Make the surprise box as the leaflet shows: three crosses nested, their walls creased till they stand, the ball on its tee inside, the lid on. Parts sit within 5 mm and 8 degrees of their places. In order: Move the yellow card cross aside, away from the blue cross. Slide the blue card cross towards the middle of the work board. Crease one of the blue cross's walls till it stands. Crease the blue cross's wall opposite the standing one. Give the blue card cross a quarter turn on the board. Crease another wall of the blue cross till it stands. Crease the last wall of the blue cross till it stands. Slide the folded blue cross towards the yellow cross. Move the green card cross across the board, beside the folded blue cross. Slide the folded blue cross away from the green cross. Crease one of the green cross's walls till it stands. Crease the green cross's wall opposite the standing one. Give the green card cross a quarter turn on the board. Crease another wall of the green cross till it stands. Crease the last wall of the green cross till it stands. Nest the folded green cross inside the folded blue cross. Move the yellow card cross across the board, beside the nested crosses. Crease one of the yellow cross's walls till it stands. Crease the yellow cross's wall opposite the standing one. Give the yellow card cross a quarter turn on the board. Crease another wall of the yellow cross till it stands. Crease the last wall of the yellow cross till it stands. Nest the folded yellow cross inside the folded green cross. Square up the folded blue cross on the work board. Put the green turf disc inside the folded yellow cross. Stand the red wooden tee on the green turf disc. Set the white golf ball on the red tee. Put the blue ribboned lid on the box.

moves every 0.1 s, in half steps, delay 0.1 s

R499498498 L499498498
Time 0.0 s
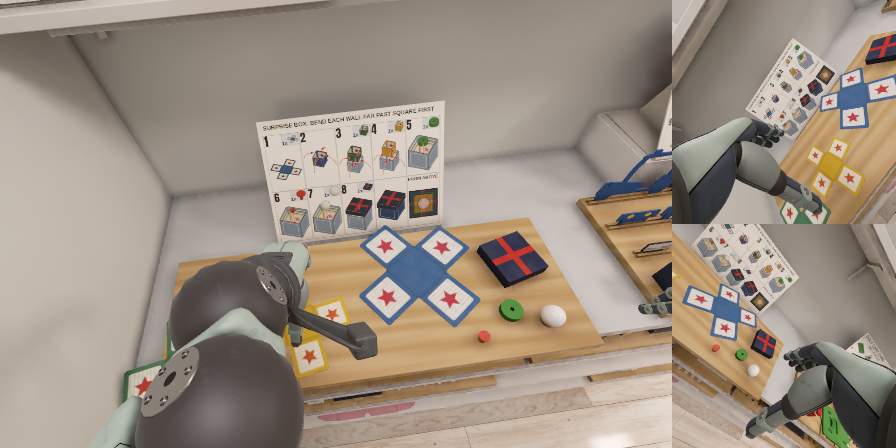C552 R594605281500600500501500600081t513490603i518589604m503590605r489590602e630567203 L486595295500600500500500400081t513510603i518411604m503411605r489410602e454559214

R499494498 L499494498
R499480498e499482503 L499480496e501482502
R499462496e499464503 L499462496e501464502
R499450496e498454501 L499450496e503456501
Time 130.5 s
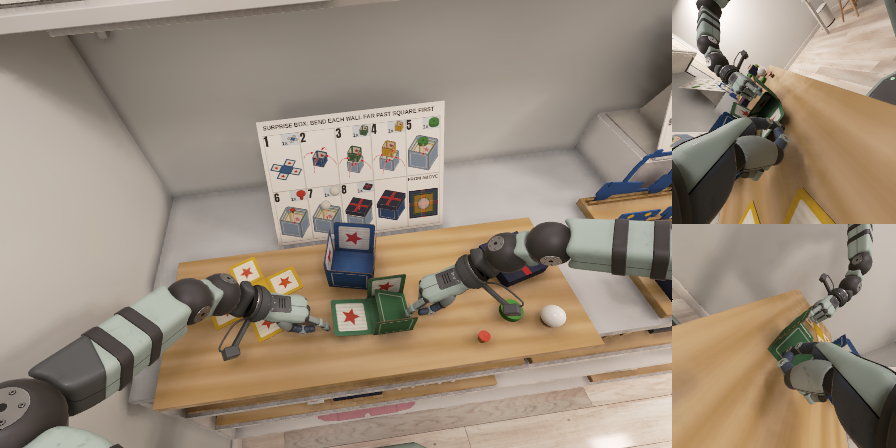C552 R543670323490599498401490487000t528565580i523587603m504534554r492531550e627590300 L476673315511599502402511487000t528434579i524407602m505466554r491469549e422590259

R536452482498508480500i501505498
R527454466491514484500
R514462451485520494500
R505466444483524499500e529496478
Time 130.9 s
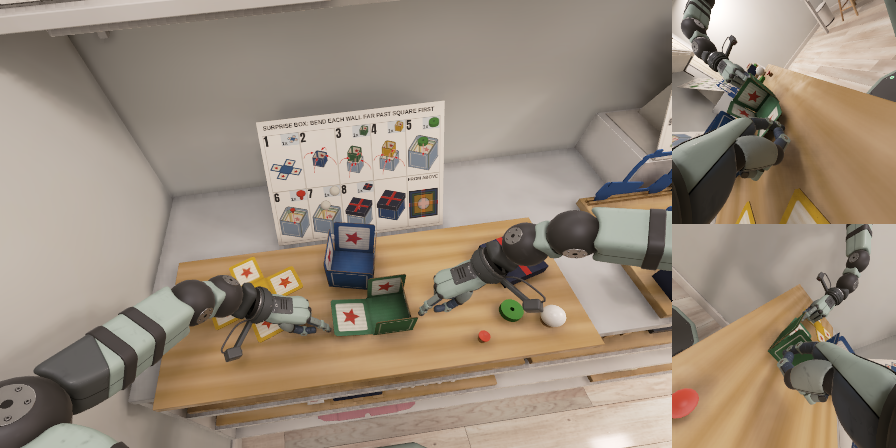C552 R549662320500600496400499493000t528565580i524591602m504534554r492531550e630583296 L476674314511599502401511487000t528434579i524407602m505466554r491469549e423590259

R493472446481524500500e521502487 L501500497
R465482457484522501500
R436490470486520502500
R419496478488518502500
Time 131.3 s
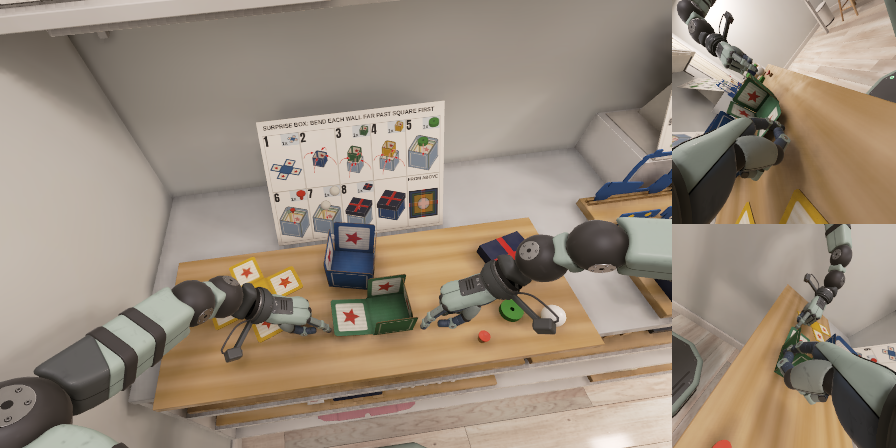C552 R547656308498599483401500511000t528565580i524592602m504534554r492531550e633582293 L476674314511599502401511487000t528434579i524407602m505466554r491469549e422590259

R421502484490516501500
R450510489
R485518494498502501500
R503520497
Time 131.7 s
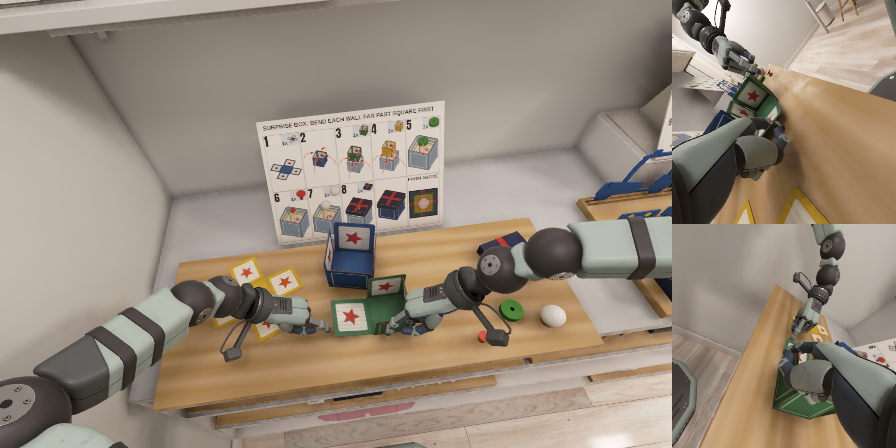C552 R531657305496597476402501521000t528565580i524592602m504534554r492531550e621582300 L476674314511599502402511487000t528434579i524407602m505466554r491469549e422590259

R504516501
R503510503
R502508506
Rm501500501
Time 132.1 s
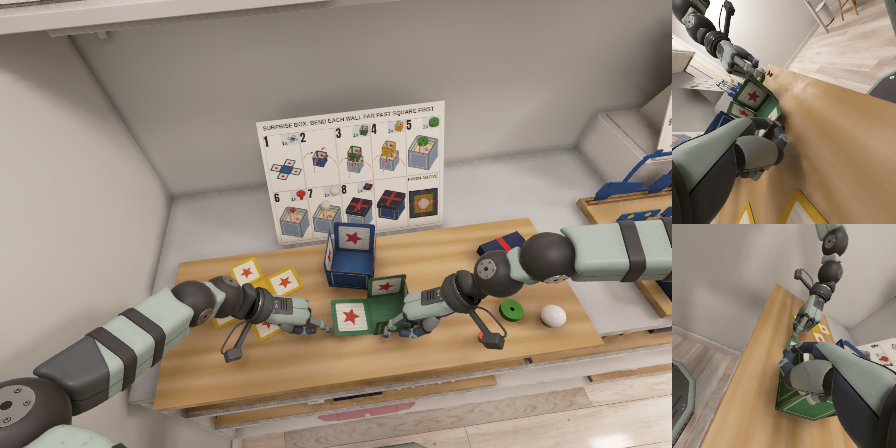C552 R531659305495597477402500521000t528565580i524592602m504534553r492531549e621583301 L476674314511599502401511487000t528434579i524407602m505466554r491469549e423590259

hold
hold
hold
L513500500499502496500e502512508
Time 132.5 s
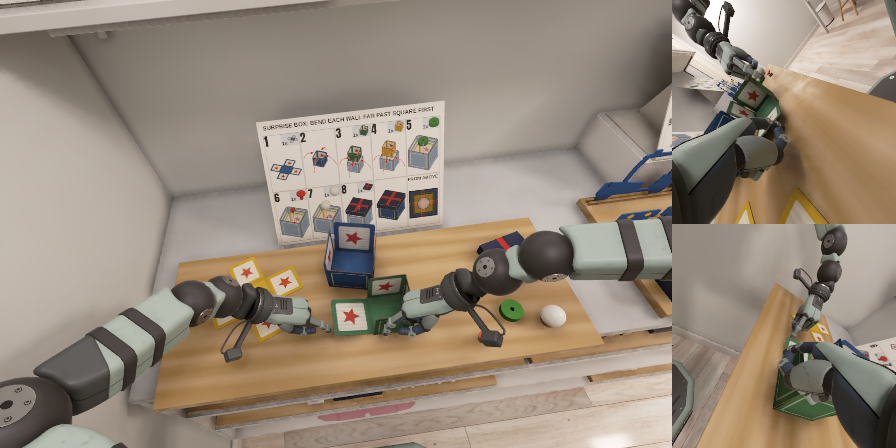C552 R531659306495597477402500521000t528565580i524592602m505534554r492531549e621583301 L476674314511599502401511487000t528434579i524407602m505466554r491469549e423590259

L522498503500502494500
Rr500501500 L522478503501500497500
L520456502
L521452501502500493500
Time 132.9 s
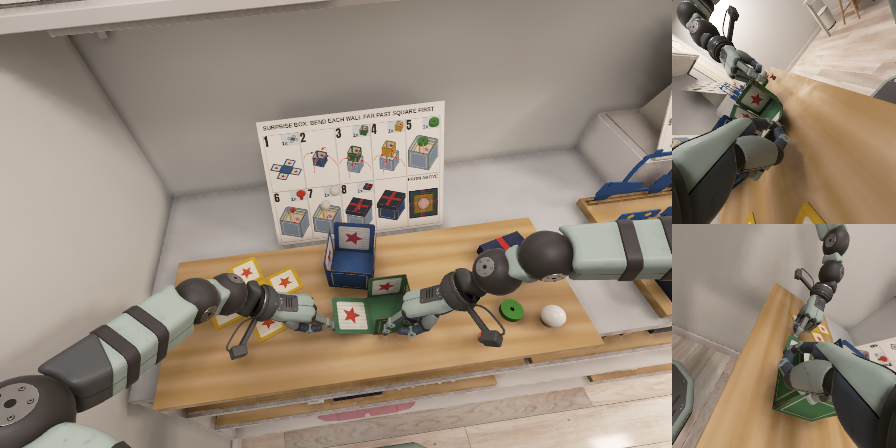C552 R531659306495597477402500521000t528565580i524592602m505534554r492532549e621583301 L480669315513599502402513487000t528434579i524408602m505466554r491469549e423590260

Rm500500501 L528460501501500485500
L535466503500500487500
Rr500499501 L542468505
L550474505
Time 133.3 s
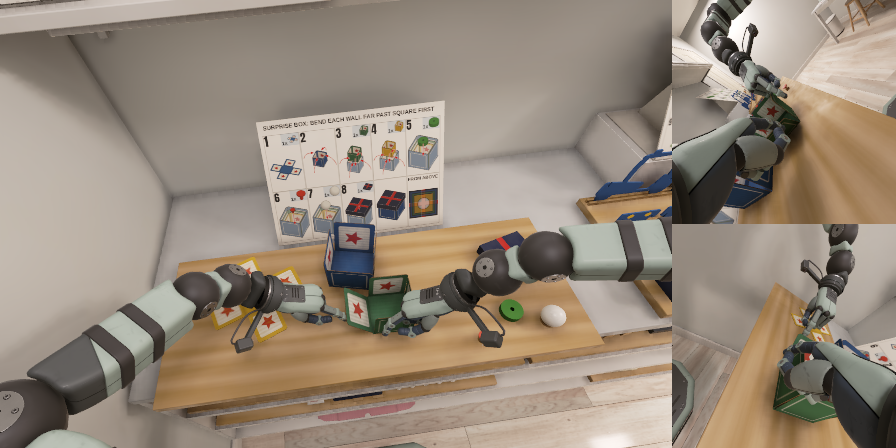C552 R531659306495597477402500521000t528565580i524592602m505533554r492532548e621583301 L486662316520598503403521487000t528434579i524408602m505466554r491469549e422589259

L554478504501500502500
L554482504499500511500
Rr500500501 L554486505499500521500
L551502507496500527500
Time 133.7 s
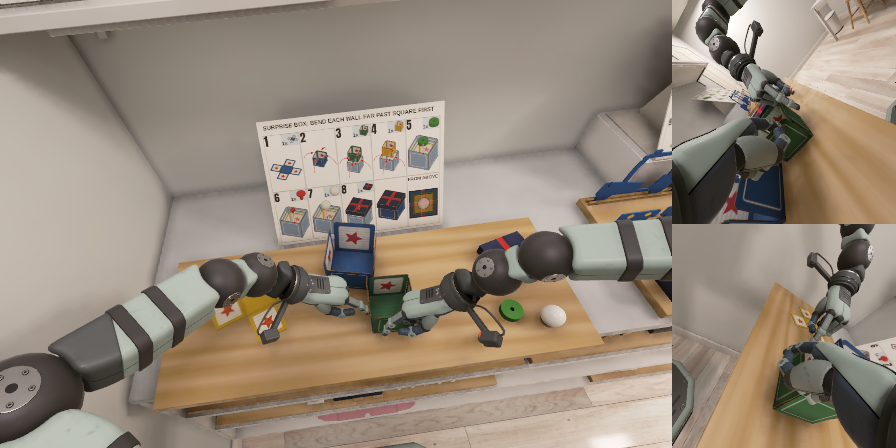C552 R531659306495597477402500521000t528565580i524592602m505533554r492532549e621583301 L499658318512599502402512487000t528434579i524408602m505466554r491469549e429583266

L543520509495500525500
Rm500501500 L528538508499500515500e537506543
L513548502e515526527
L497546497501500496500e497534511
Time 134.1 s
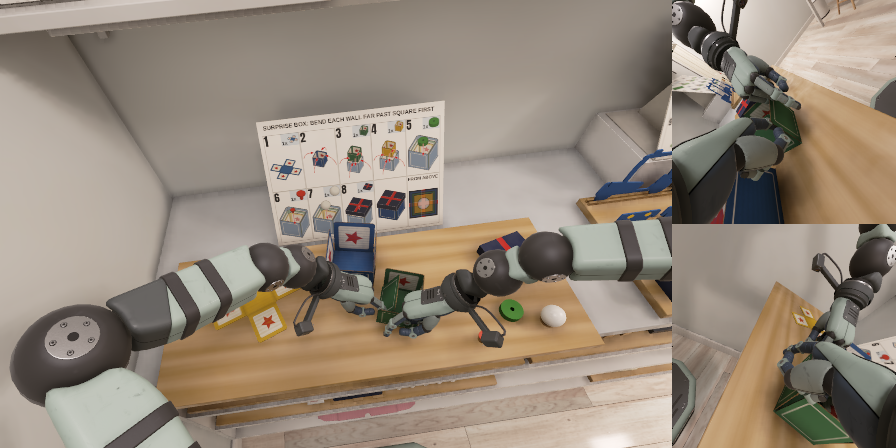C552 R532660306495597476402501521000t528565580i524592602m505534554r492532550e621584301 L505664319500600500401500487000t528434579i524408602m505466554r491469549e437582274

L488540495503500489500
Rr500500499 L486532496502500487500
Rm500499500 L490524495502500487500i501500500
L494516496
